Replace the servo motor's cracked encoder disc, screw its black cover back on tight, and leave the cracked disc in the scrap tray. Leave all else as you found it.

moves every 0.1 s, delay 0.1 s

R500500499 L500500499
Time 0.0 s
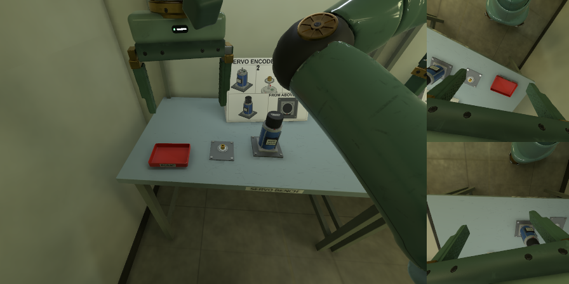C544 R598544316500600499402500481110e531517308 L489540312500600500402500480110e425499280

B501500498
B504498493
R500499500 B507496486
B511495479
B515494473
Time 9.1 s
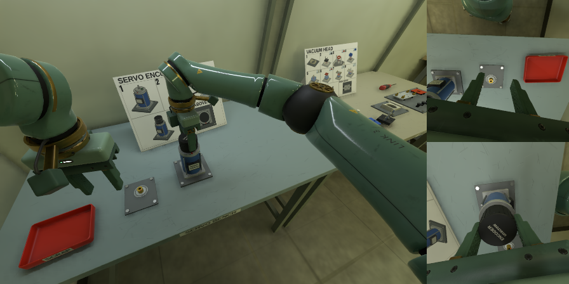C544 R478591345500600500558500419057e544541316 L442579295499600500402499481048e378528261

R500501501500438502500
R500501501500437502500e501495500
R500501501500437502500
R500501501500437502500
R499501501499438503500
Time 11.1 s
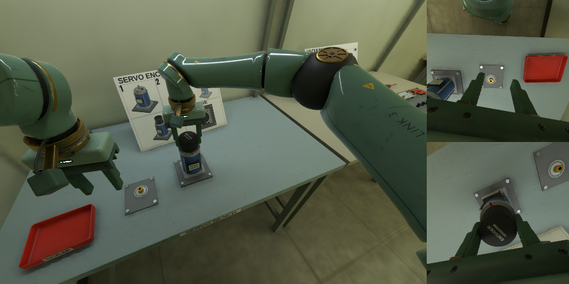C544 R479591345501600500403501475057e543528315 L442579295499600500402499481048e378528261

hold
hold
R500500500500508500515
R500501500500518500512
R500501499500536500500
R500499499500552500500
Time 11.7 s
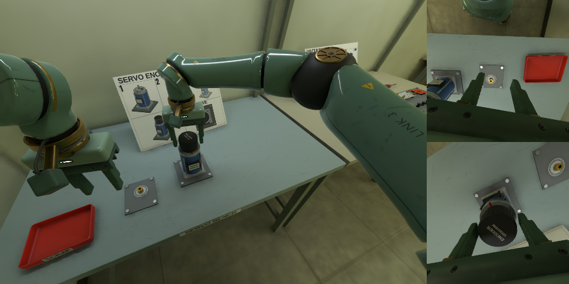C544 R479592345501600500401501485069e543528314 L442579295499600500402500481048e378527261

R500499499500560499500
R500500500501562499500e503508501
R500500500501561499500
R501499500501561499500
R501499499500562499500
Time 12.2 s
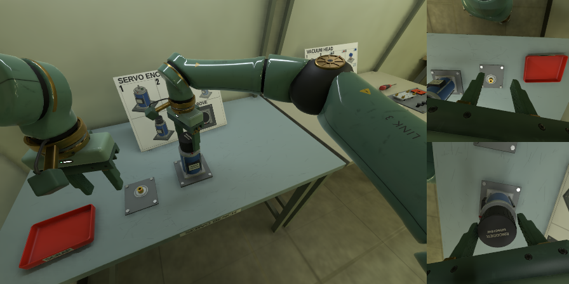C544 R479592345500600500436500577069e544531315 L442579295499600500402500481048e378528261

R500499499500562499500
R500500500501561499500
R500500499501561499500
R500500499500561499500
R500499499500562498500e501509500
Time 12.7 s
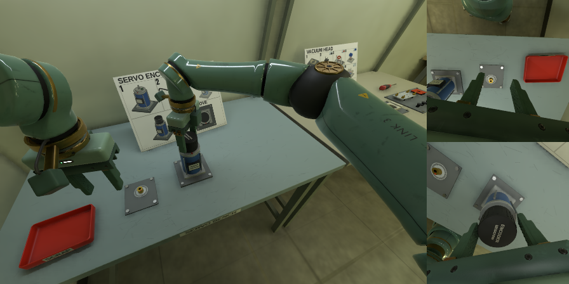C544 R479592345500600500541500591069e545533315 L442579295499600500402500481048e378528261

R500499500500562498500
R500500500501562498500
R500500500501561499500
R500500499501561499500
R501500499500562499500
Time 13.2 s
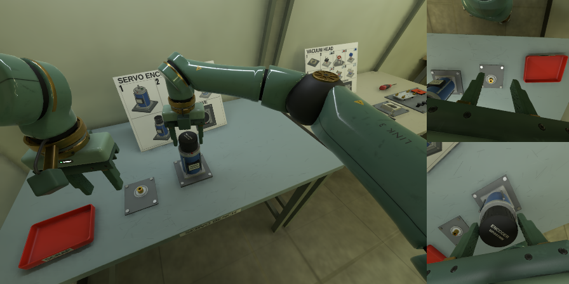C544 R478591345500600500600500502069e545537316 L442579295499600500402500481048e378527261

R500500499500561498500
R500500500500561498500e499512499
R500499499501561499500
R500500499501562499500
R500499500500557499476
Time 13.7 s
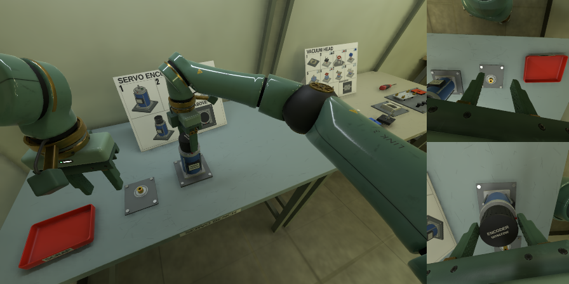C544 R479591345500600500546500411069e545543316 L442579295499600500402500481048e378527261

R500500499499529499500
R500500499500496500500
R500500500500467500500
R500500500500448501500
R500500500500440501500
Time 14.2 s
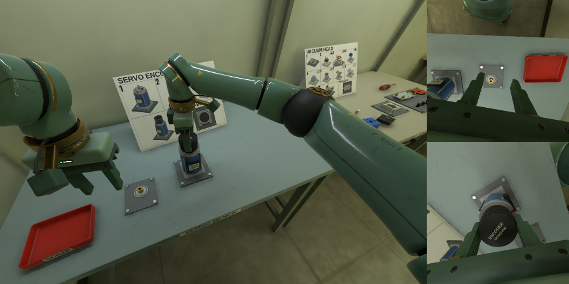C544 R478591345500600500519500402057e544543316 L442579295499600500402499481048e378528261

R500500500499438501500
R500500500499438502500
R500500500499438502500
R500500501500438502500e501495500
R500500501500438502500
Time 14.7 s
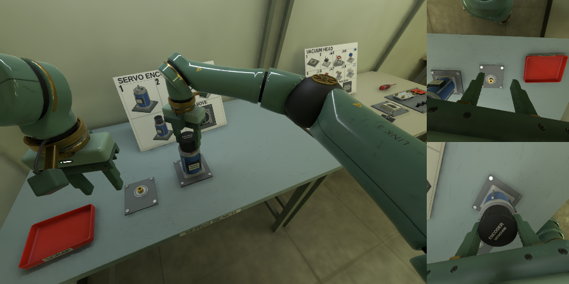C544 R479591345500600499596499473057e544538316 L442579295499600500402499481048e378528261

R500500501500439502500
R500499501499438502500
R499499500499438503500
R499499500499439503500
R499499500498439503500
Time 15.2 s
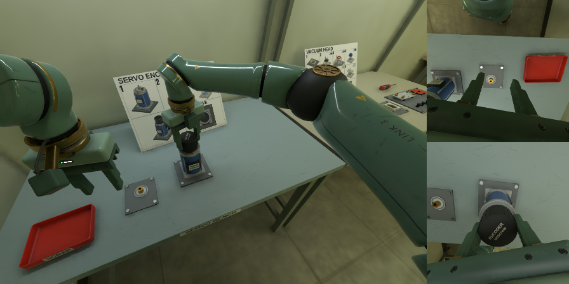C544 R479592345502600501566498575057e544534315 L442579295499600500402500481048e378528262

R499500500498438503500
R499500500498438503500
R499500500497438502500
R499500500497438501500
R499500499497439501500e500499499
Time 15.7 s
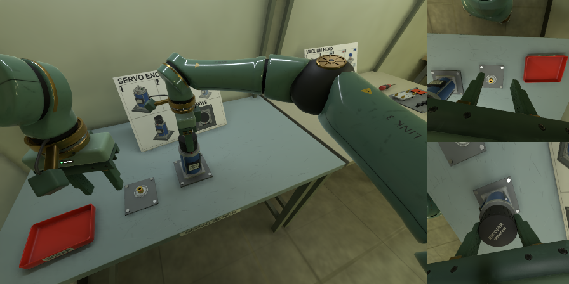C544 R479591345500600502461498592057e544530315 L442579295499600500402499481048e378528262

R500500499497439501500
R500500499497438500500
R500500499498439500500
R500500499498442500500
R500500499499463500500
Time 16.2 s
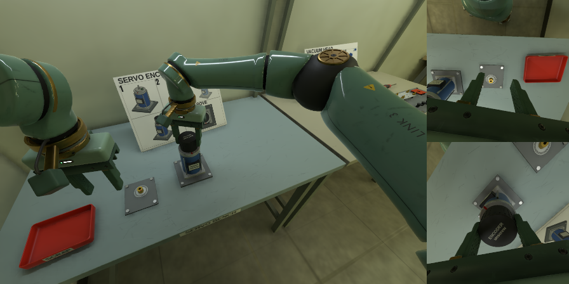C544 R479591345499600501400499506057e544528315 L442579295499600500402499481048e378528262

R500500499499486500500
hold
hold
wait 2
R500500499499507500514
R500500499499518499512
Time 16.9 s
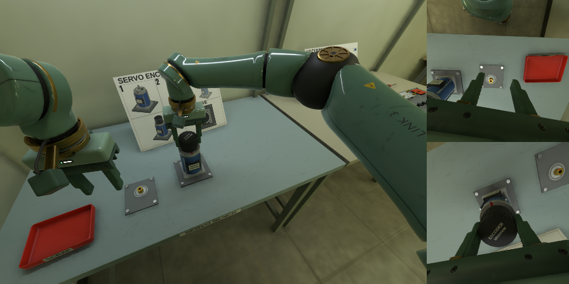C544 R479591345500600501404500474057e544528314 L442579295499600500402499481048e378528261

R501500500500536499500
R500499500500552499500
R500499500500560499500
R500500499500561499500e501509502
R501500499501562499500
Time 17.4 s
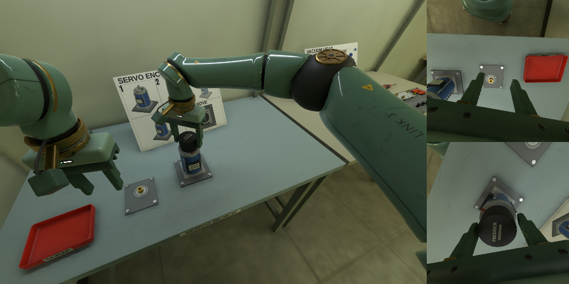C544 R478591345500600500409500542069e543529315 L442579295499600500402499481048e378528261

R501499500501562499500
R500499500501561499500
R500500499500561499500
R500500499500561499500
R500500499500562499500
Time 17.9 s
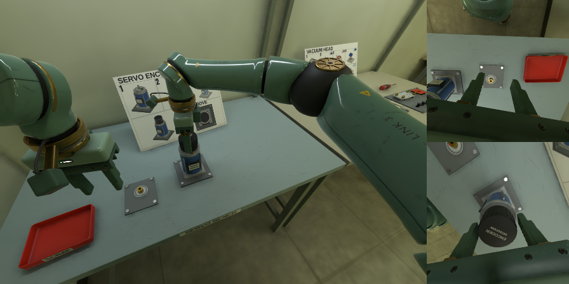C544 R479591345500600500498500600069e544532315 L442579295499600500402500481048e378527261

R500499500501562499500
R500499500501562498500
R501499499500561498500e499509501
R500500499500561499500
R500500500501562499500
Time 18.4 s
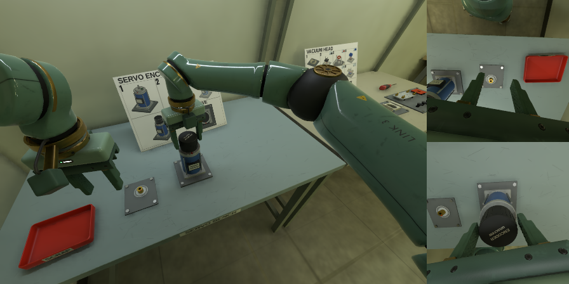C544 R479591345500600500589500545069e545535315 L442579295499600500402500481048e378527261

R500500500501562498500
R500500499500561498500
R500499499500561499500
R501499500501561499500
R501500500501562498500e498512500
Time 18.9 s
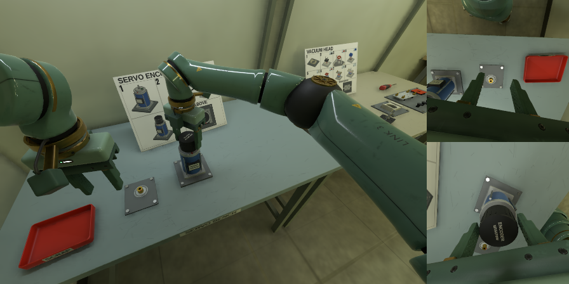C544 R478591345500600500580500440069e545539316 L442579295499600500402500481048e378527261

R500500499500562498500
R500500499500556499476
R500500499500528500500
R500500499500496500500
R500500500500467500500
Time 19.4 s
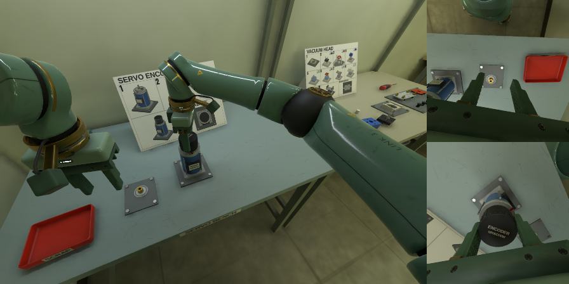C544 R479591345500600500499500400057e544544316 L442579295499600500402500481048e378527261

R500500500500448501500
R500500500499440501500
R500500500499438501500
R500500500499438502500
R500500500499438502500
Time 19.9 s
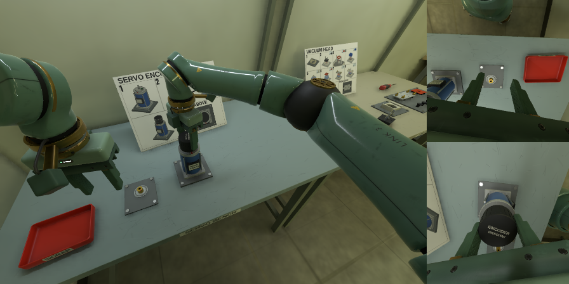C544 R478591345500600500575500434057e544539316 L442579295499600500402499481048e378527261

R500500500500439502500
R500500500500439502500
R500500500500438502500
R500499500499439502500e500497500
R499499500499439503500
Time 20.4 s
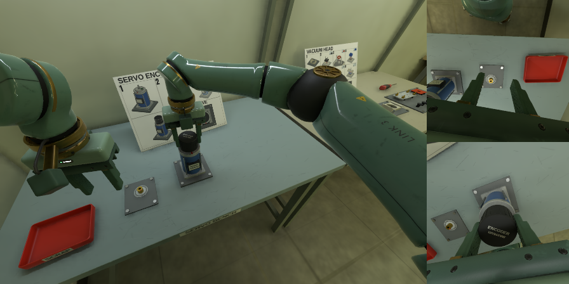C544 R479591345501600500592499539056e544534315 L442579295499600500402499481048e378527261

R499499500498439503500
R499499500498438503500
R499500500498438502500
R499500500498438502500
R500500500497438502500
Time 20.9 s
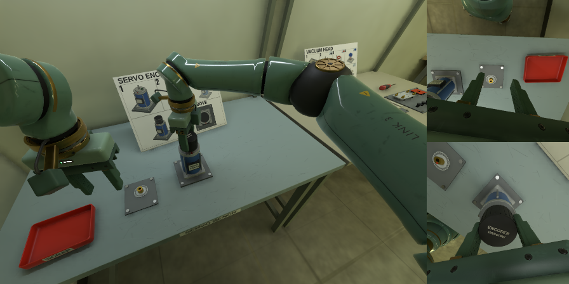C544 R479591345501600502505498600056e544532315 L442579295499600500402499481048e378528262

R500500499497439501500
R500500499497438501500
R500500499497438501500
R500500499498439500500
R500500499498439500500
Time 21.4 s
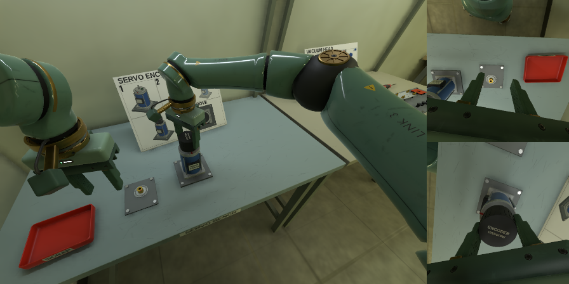C544 R479591345499600501412499548056e545529315 L442579295499600500402499481048e378528261

R500500499498443500500
R500500499499463500500
hold
R500500499499498500500
hold
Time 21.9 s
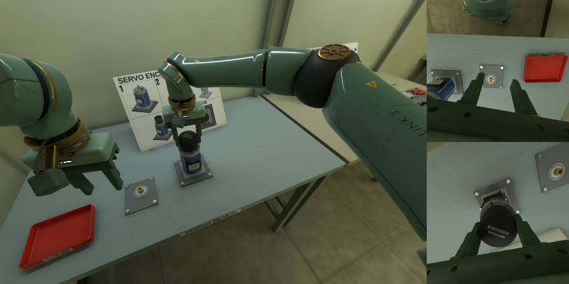C544 R479591345500600501404500473056e544527314 L442579295499600500402499481048e378528261

R500500499499501500514
R500500499499508500513
R500500499499518500500
R500499500500535499500e500507501
R500499500500551499500
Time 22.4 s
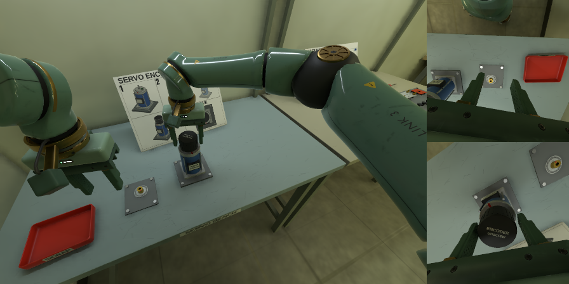C544 R479591345500600500400500491069e544527314 L442579295499600500402500481048e378528261

R500499500500560499500
R501499500500562499500
R501500499501562499500
R500500499501561499500
R500500499500561499500
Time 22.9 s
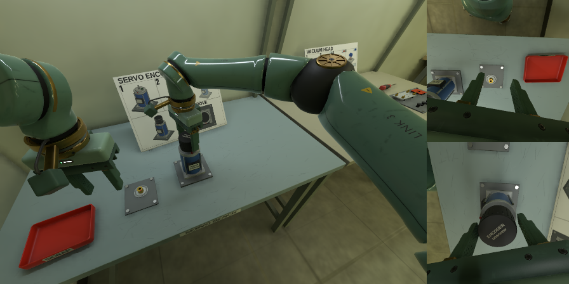C544 R479591345500600500446500584069e544530315 L442579295499600500402500481048e378528261

R500500500500561499500
R500499500501562499500
R500499500501562498500
R500499499500561499500
R500500499500562499500
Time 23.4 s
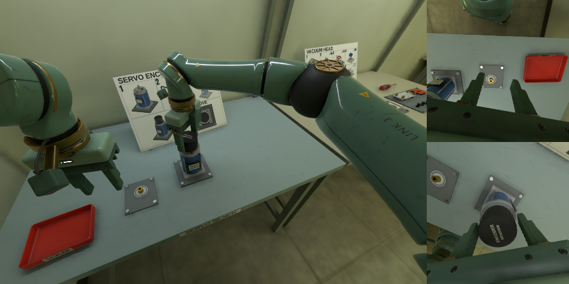C544 R478591345500600500551500586069e544532315 L442579295499600500402499481048e378528261

R501500499500562499500e500510502
R500500500501561498500
R500500500501561498500
R500499499501562499500
R501499499500562499500
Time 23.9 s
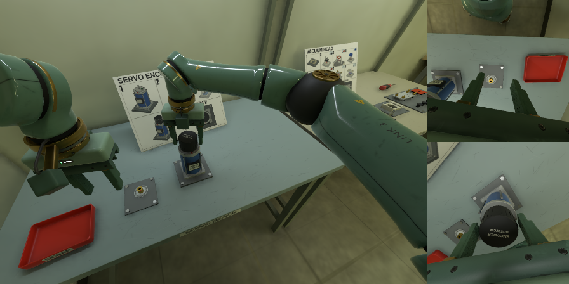C544 R478591345500600500600500491069e544536315 L442579295499600500402500481048e378528261

R501500499500561499500
R500500500500561498500e499512499
R500500500500562498500
R500499499500562499500
R500500499501556499476
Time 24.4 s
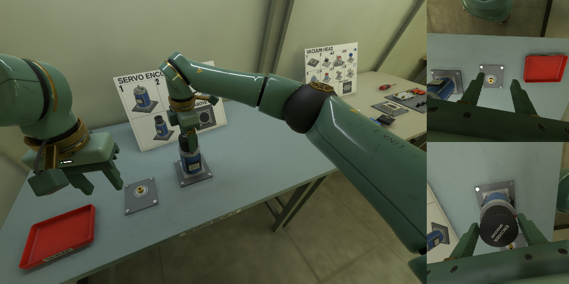C544 R479591345500600499535499406069e544542316 L442579295499600500402500481048e378528261

R500500499500529499500
R500500499500496500500
R500499500500468501500
R500499500500451501500
R500499500500443501500
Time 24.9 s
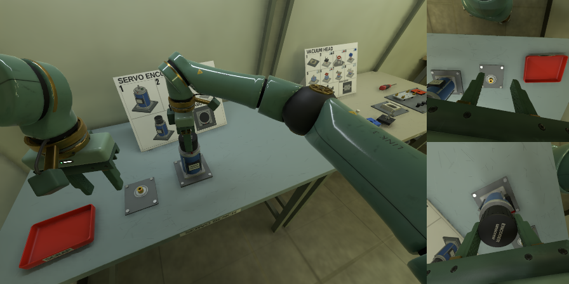C544 R478591345500600500528500404057e544543316 L442579295499600500402499481048e378528261

R500499500500442501500
R500499500499442501500
R500499500499442501500
R500499501499442502500
R500499501500442502500
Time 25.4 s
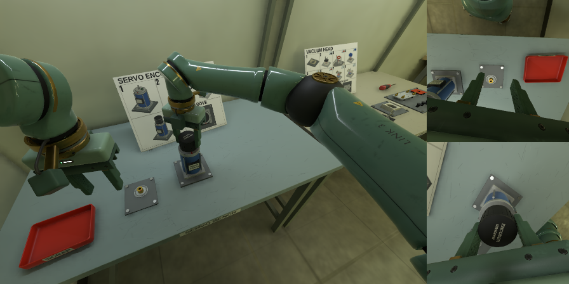C544 R478591345500600500597500476057e544538316 L442579295499600500402499481048e378528261

R500499501500442502500e501495500
R500499501500442502500
R499499501500441502500
R499498501499442502500
R499498500499442503500
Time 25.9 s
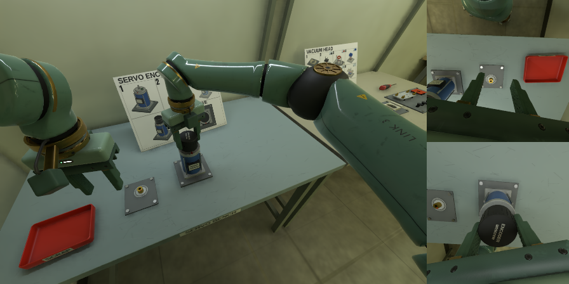C544 R479591345502600500568499573057e544534315 L442579295499600500402499481048e378528261

R499497500498442503500
R499497500498442503500
R499496500498442502500
R499496500498442502500
R499495499497442502500
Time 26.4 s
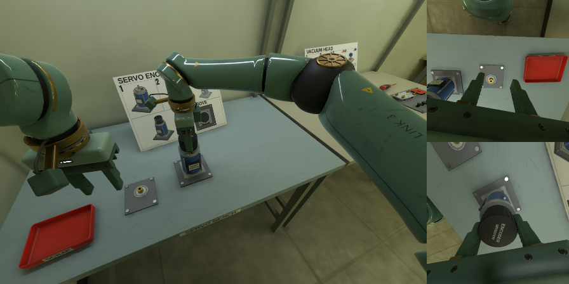C544 R479591345501600502471498596057e544530315 L442579295499600500402499481048e378528261

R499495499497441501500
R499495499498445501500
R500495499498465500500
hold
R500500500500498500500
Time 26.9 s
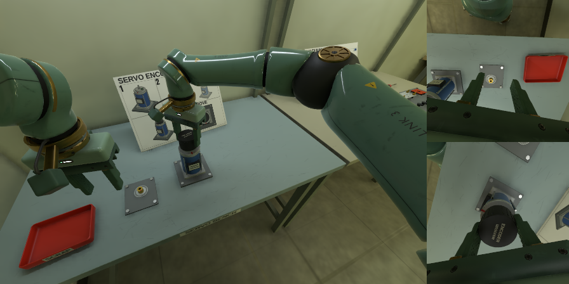C544 R479590345500600500410500543057e544527315 L442579295499600500402500481048e378528261

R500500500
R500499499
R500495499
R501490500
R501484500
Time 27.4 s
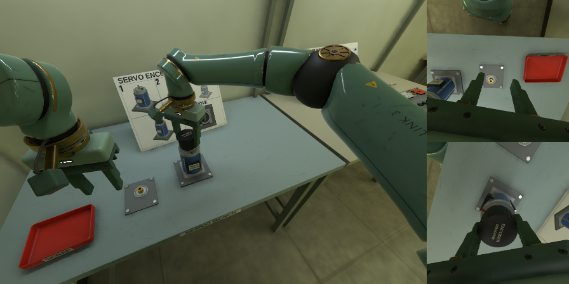C544 R479589345500600500409500542057e544527314 L442579295499600500402500481048e378528261

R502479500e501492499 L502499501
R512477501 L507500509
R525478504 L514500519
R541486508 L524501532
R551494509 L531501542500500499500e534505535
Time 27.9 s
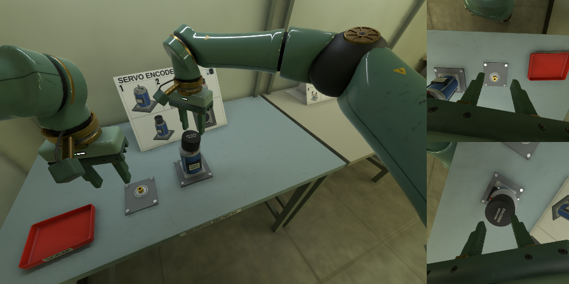C544 R486578346500600501409500542045e549522314 L446579301499600500402499481048e381527265

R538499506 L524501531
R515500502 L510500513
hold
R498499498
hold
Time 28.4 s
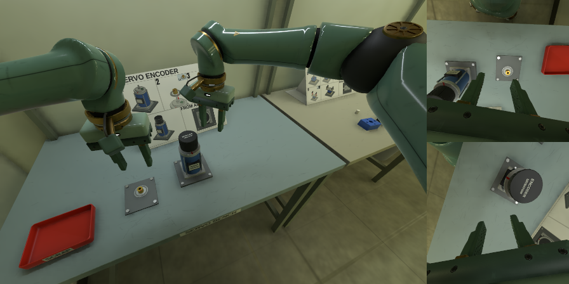C544 R498578349500600500409500542045e562520314 L454579311500600500402500480048e391529275

hold
hold
hold
R491499498500500500508 L494499491
R481500496500500500527 L488499483
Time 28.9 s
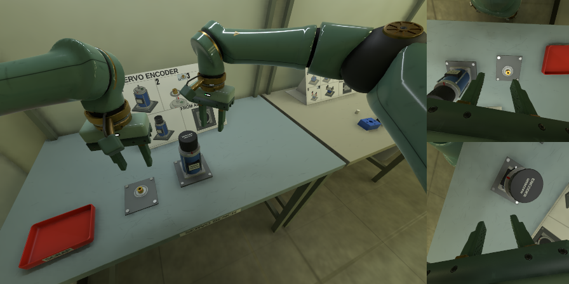C544 R498578349500600500409500542046e562520314 L454579311500600500402500481048e391529275

R467500492 L481499473
R459501491501500500510 L476499466
R462513492 L478499469
R472525494 L484499477
R487529498 L493499488
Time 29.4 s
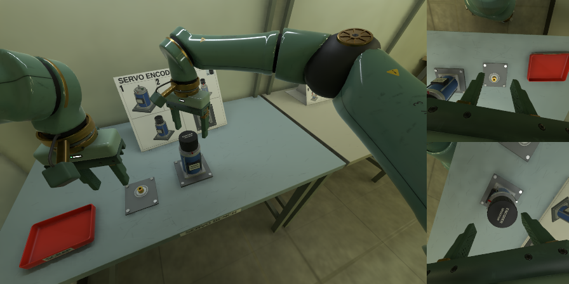C544 R481582345500600500409500542082e547522314 L444579297501600501402501480048e380528264

R497524500
R501515500 L500499499
R500507499500500500463
R500503499
hold
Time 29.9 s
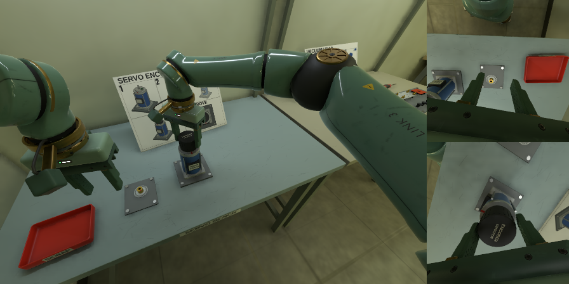C544 R478591345501600500410501543057e543528315 L442579295500600500402500481048e378528261

hold
R499500500500499501500
R499500500500492501500
R499499500500484501500
R499498500500475501500
R500497501500467500500
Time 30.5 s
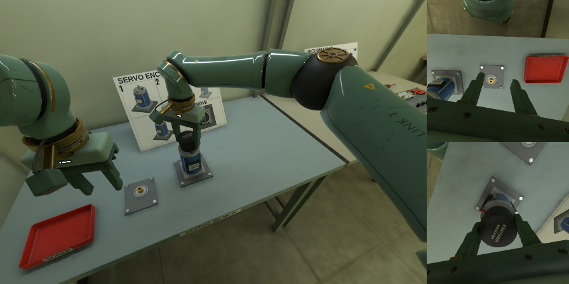C544 R478590345500600500406499535057e544528315 L442579295500600500402500481048e378528261

R499497502500464500500
R499497502500466500500
R499497502500477500500
hold
R499498501500495500500
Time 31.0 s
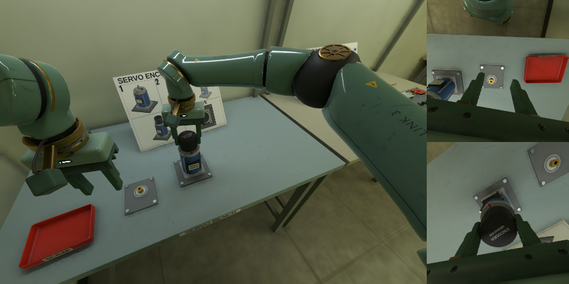C544 R478590345500600500401500486057e544527314 L442579295500600500402500481048e378528261

hold
R498498500501498500514
R498500500501504500512
R500502500500514499500
R501502500500527499500
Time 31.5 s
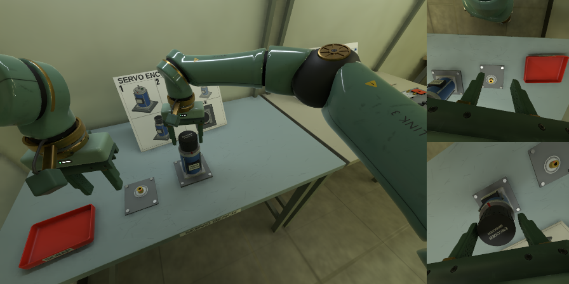C544 R478590345500600501401500487069e544527314 L442579295500600500402500481048e378528261

R501500500500537500500
R500499499500542500500
R500499499500539499476
R500499499500518499500
R499498500501493500500
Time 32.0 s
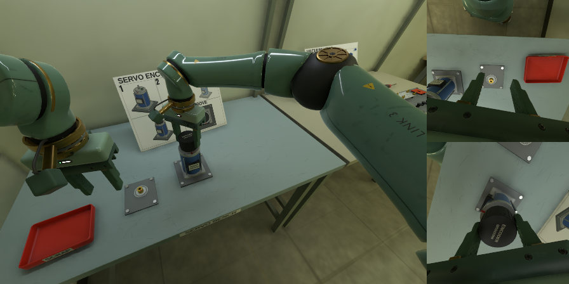C544 R478591345500600500412500548057e543528314 L442579295500600500402500481048e378528261

R499497500500470501500
R499496500500457501500
R499496501501450501500
R500497503500451500500
R499497503500466500500
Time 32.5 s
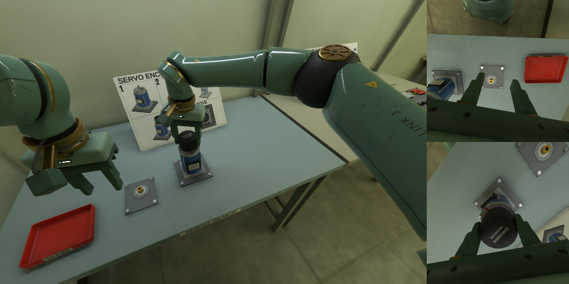C543 R478590344499600500400499503057e544527315 L442579295500600500402500481048e378528261

hold
hold
hold
R499499500500504500514
R499502500500516500512e500505501
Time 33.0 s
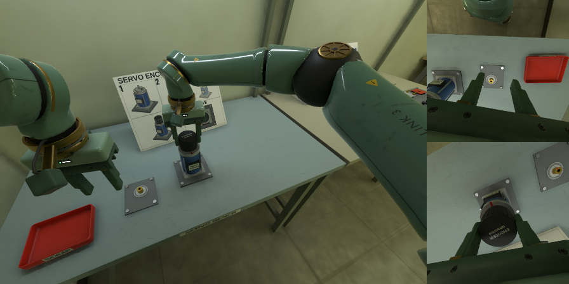C544 R478590345500600500403500475057e543526314 L442579295500600500402500481048e378528261

R500503500500531500500
R501501500500543499500
R500499499501550499500
R499499499501551499500
R500500499501551500500
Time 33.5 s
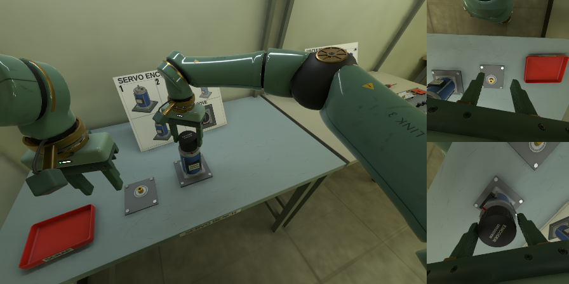C544 R478591345500600500406500534069e543528314 L442579295500600500402500481048e378528261

R501500500500547500476
R501500500500523500500
R500499500500495500500
R499498500500470500500
R500497500500456501500e500499500
